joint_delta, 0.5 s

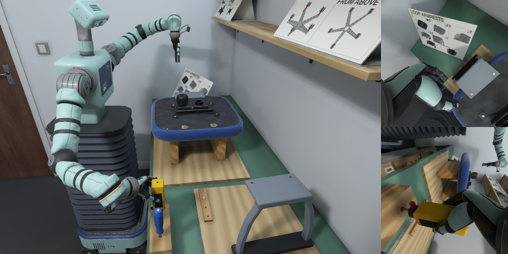R joints 1 46 38 76 134 -114 -93, 376 -548 173, 69 6 -72, 2 100 10, 37, tips 9 14 106, 18 63 107, 3 65 108. L joints 97 84 -67 102 -108 124 -85, 440 267 453, 6 -68 -74, 7 -73 68, 52, tips 12 -7 104, 18 -72 105, 3 -71 105. Torso joints 298. Base. Camera 472 -1149 767, 3 88 -48, 100 -3 0

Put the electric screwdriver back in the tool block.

R501501500499500500500511t499493499i500506499m500507499 L500500500500500500500499t500500500i500500500 B500500500
